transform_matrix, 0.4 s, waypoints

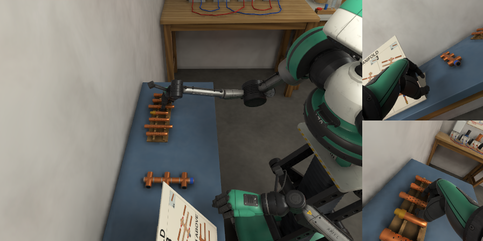R 546 -478 33, 33 -8 -94, -17 -98 2, 23, tips 15 21 124, 15 73 125, 6 44 74, -10 40 66, -21 39 60. L 414 95 76, 51 -21 -83, -82 16 -55, 13, tips 15 -27 124, 15 -67 125, 6 -44 74, -10 -40 66, -21 -39 60. Base. Camera 570 479 837, -8 -72 -69, -99 15 -3
right matrix: 0.928 -0.174 0.329 0.546 -0.157 -0.985 -0.076 -0.478 0.337 0.019 -0.941 0.033; gripper: 0.023; thumb: 0.015 0.021 0.124; index: 0.015 0.073 0.125; middle: 0.006 0.044 0.074; ring: -0.010 0.040 0.066; little: -0.021 0.039 0.060
left matrix: -0.249 -0.822 0.512 0.414 -0.964 0.159 -0.213 0.095 0.094 -0.546 -0.832 0.076; gripper: 0.013; thumb: 0.015 -0.027 0.124; index: 0.015 -0.067 0.125; middle: 0.006 -0.044 0.074; ring: -0.010 -0.040 0.066; little: -0.021 -0.039 0.060
base: 0.000 0.000 0.000

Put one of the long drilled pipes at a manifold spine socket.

right matrix: 0.928 -0.174 0.329 0.546 -0.158 -0.985 -0.076 -0.478 0.337 0.018 -0.941 0.031; gripper: 0.016; thumb: 0.015 0.026 0.124; index: 0.015 0.069 0.125; ring: -0.010 0.041 0.066
left gripper: 0.014; thumb: 0.015 -0.027 0.125
